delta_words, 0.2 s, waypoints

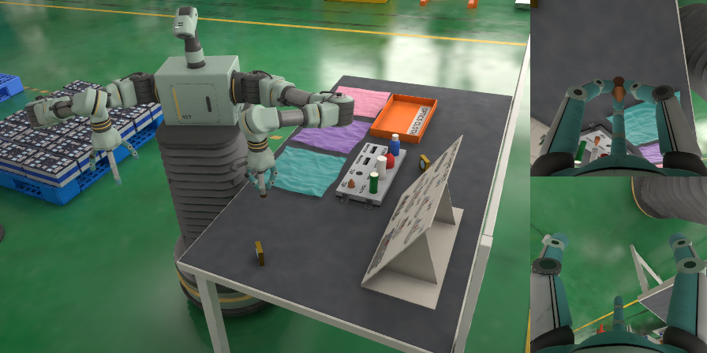R -563 824 1265, 0 100 0, 99 0 -17, 142, tips 0 -82 147, 71 41 147, -71 41 147. L -85 881 1176, 0 100 -1, -88 0 47, 16, tips 0 17 147, 13 -8 146, -14 -8 147. Base. Camera 990, -5 58 81, 100 9 0

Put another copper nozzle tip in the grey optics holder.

R right 0 tipaway 0 L right 55 up 1 away 31 tipaway 0 close 15t500489495i487507493m514509492 B500500500
